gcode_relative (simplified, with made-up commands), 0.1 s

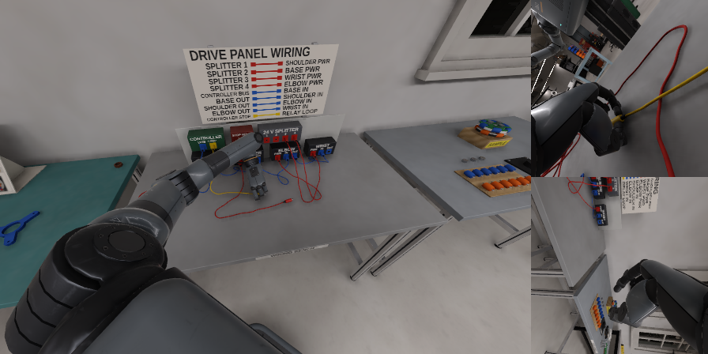R 523 -392 283, 66 -41 -63, 64 75 19, 17, tips 16 23 123, 26 69 125, 6 44 75, -13 40 67. L 543 316 0, 8 -25 -96, 73 68 -12, 1, tips 17 -34 106, 25 -59 107, 6 -44 66, -13 -40 59. Base. Head 30 44. Camera 121 41 597, 62 36 -69, 50 -86 0

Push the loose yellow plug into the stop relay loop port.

T1 G91 G1 X0.0 Y0.0 Z0.0 A0.0 B0.0 C0.0 S16.7
T2 G91 G1 X0.0 Y0.0 Z0.0 A0.0 B0.0 C0.0 S0.1
T2 M100 (index) -0.1 1.2 0.0
T2 M100 (middle) 0.0 -1.0 -0.4
T2 M100 (ring) -0.1 -1.1 -0.9
